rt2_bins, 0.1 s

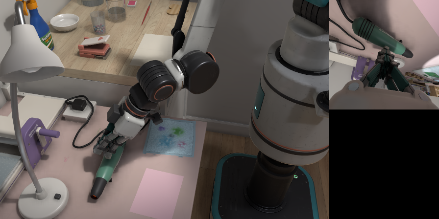R 552 395 82, 53 21 -82, -36 93 0, 0. Camera 278 894 724, 16 -72 -68, -98 -22 0

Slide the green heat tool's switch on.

0 128 128 134 128 128 128 255
